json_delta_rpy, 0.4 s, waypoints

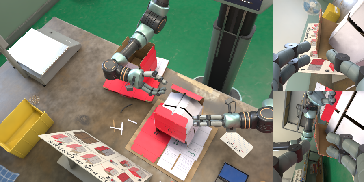R 490 -90 277, -19 98 -7, 37 1 -93, 24, tips 0 -21 146, 12 20 147, -12 20 146. L 560 99 277, 48 -87 -12, -37 -7 -93, 23, tips 0 21 145, 12 -20 146, -12 -20 146. Base. Camera 943 203 1151, -37 -36 -85, -55 83 -12

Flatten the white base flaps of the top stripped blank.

{"right": {"position": {"x": 0.6, "y": 2.8, "z": 0.5}, "rotation": {"roll": -0.1, "pitch": 0.6, "yaw": 0.0}, "grip": 0.26, "thumb": {"thumb_x": 0.0, "thumb_y": -7.0, "thumb_z": 0.0}, "index": {"index_x": 0.0, "index_y": 7.0, "index_z": 0.0}, "middle": {"middle_x": 0.0, "middle_y": 8.0, "middle_z": 1.0}}, "left": {"position": {"x": -3.8, "y": 1.9, "z": -5.4}, "rotation": {"roll": -2.0, "pitch": 5.6, "yaw": -0.1}, "grip": 0.28, "thumb": {"thumb_x": 0.0, "thumb_y": 9.0, "thumb_z": 0.0}, "index": {"index_x": 0.0, "index_y": -9.0, "index_z": 0.0}, "middle": {"middle_x": 0.0, "middle_y": -8.0, "middle_z": 0.0}}, "base": {"forward": -0.3, "left": 0.3, "turn_left": 0.0}}
